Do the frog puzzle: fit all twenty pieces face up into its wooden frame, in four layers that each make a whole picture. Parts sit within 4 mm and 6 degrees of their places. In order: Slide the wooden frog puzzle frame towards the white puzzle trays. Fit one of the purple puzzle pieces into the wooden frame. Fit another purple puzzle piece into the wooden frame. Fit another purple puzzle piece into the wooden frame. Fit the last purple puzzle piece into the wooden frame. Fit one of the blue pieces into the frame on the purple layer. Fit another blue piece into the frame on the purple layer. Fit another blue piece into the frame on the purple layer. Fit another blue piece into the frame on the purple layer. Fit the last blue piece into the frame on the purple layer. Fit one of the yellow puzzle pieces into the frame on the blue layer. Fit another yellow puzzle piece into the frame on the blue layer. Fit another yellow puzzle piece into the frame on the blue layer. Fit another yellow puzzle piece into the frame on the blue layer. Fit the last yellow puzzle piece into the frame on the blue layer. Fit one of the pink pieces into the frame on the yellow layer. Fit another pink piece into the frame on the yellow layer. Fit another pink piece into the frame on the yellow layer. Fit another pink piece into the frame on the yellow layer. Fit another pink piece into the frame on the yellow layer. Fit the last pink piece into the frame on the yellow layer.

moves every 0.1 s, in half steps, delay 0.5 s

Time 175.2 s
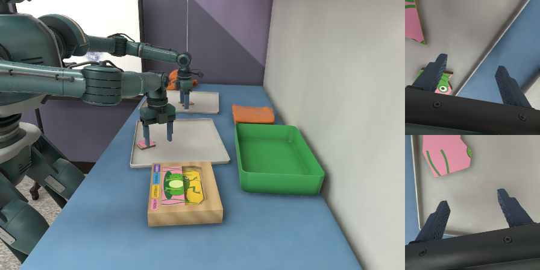C525 R458616489500600500583500555072e441546417 L473618594500600500531500405074e400550593

hold
hold
hold
R498520501 L498514501
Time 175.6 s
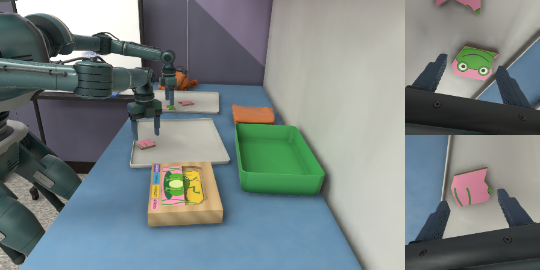C525 R452616494500600500581500558072e437546422 L464618600500600500534500406074e390550596

R496536501 L496526501
R498536501 L496530501
R500524500 L498522501
R500514500 L500512500
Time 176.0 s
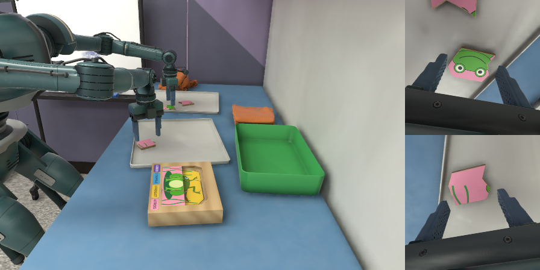C525 R453616494500600500581500558072e437546422 L464618600500600500534500406074e390550596

R500508500 L500506500
L500504500
hold
hold
